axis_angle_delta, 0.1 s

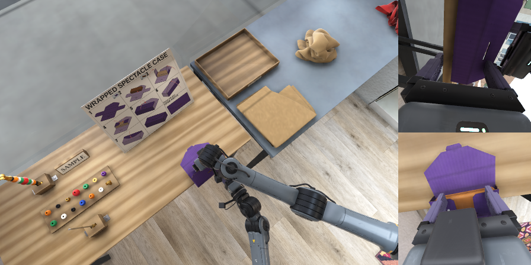R 753 -164 869, 14 -5 -99, -31 -95 1, 88. L 684 -174 845, 93 -32 -16, 15 -5 99, 90. Base. Camera 657 19 1872, 18 -27 -95, -83 -55 0

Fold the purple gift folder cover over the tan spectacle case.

right position: -0.2 0.1 -0.7; rotation: 0.91 0.41 -0.06 0.4; gripper: 8.8
left position: 0.2 0.0 -0.3; rotation: 0.38 0.92 -0.10 0.7; gripper: 9.0
base: 0.0 0.0 0.0
